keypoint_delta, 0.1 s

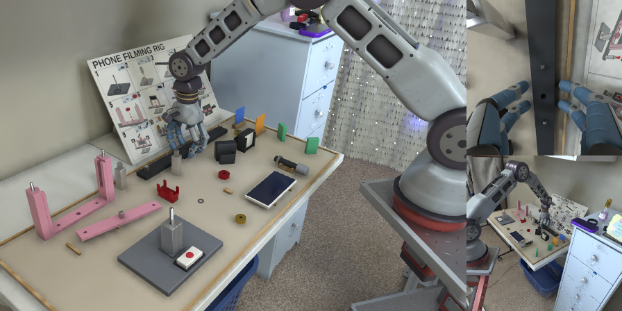R -94 580 974, 0 100 0, -81 0 58, 47, tips 19 -32 146, 18 31 146, -18 31 147, -18 -32 146. Base. Camera 1429, 4 52 85, 100 -7 0

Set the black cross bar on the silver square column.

R500505500496501503504500497t500500500i500500500m500500500r500500500 B500500500
